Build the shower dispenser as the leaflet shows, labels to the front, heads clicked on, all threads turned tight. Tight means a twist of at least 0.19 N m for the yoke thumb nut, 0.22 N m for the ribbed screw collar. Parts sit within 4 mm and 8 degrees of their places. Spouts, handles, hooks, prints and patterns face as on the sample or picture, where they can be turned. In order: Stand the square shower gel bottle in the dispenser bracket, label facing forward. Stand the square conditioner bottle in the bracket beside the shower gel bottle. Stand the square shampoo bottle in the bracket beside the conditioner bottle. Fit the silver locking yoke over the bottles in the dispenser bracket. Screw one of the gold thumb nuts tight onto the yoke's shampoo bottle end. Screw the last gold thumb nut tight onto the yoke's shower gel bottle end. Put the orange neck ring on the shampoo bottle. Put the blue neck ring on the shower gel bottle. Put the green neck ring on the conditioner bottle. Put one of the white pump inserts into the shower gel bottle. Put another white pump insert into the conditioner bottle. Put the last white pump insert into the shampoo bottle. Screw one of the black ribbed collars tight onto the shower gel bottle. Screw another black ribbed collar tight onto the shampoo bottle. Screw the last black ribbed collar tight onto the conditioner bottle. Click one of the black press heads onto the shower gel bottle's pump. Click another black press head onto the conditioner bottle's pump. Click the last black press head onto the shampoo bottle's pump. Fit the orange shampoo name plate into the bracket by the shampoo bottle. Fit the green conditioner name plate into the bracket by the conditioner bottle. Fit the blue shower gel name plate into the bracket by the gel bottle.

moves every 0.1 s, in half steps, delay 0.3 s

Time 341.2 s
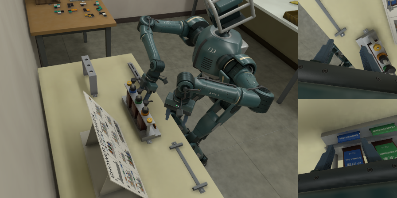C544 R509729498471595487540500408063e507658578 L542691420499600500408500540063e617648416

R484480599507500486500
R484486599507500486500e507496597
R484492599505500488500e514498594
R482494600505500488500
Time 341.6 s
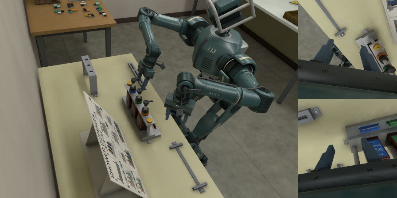C544 R506720520481598491539500408063e506656598 L542691420499600500408500540063e617648416

R483494602507500486500
R483492602507500486500
R485492601507500488500
R484492599507502488500
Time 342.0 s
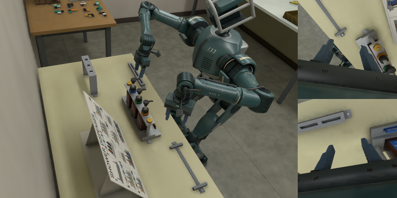C544 R502719538488599494540499408063e510657619 L542691420499600500408500540063e617648416

R484492591506502490500e535508565
R486494580504500493500e535504557
R490496565
R492496548501500498500
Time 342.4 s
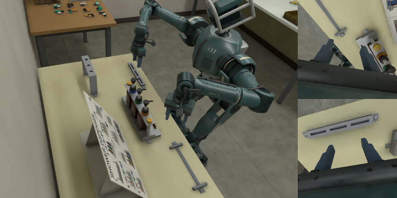C544 R499717560498600499539500408063e518660636 L542691420499600500408499540063e617648416

R495498528
R497498511
hold
hold
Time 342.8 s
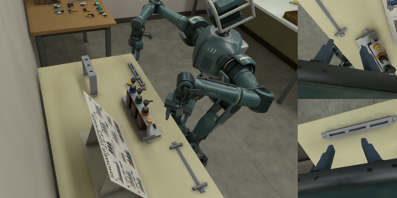C544 R497716572501600500539500408063e523662643 L542691420499600500408500540063e617648416

hold
hold
hold
hold
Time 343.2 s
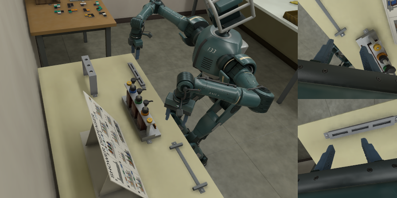C544 R496716573501600500539500408063e523662643 L542691420499600500408500540063e617648416

hold
hold
hold
hold
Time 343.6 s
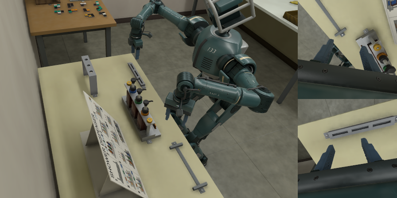C544 R496716573501600500539500408063e523662643 L542691420499600500408500540063e617648416

hold
hold
hold
hold
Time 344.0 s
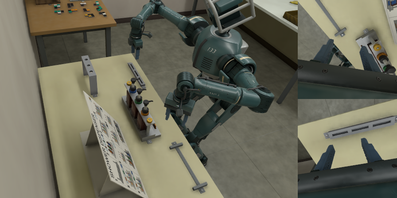C544 R496716573501600500539500408063e523662643 L542691420499600500408500540063e617648416

done
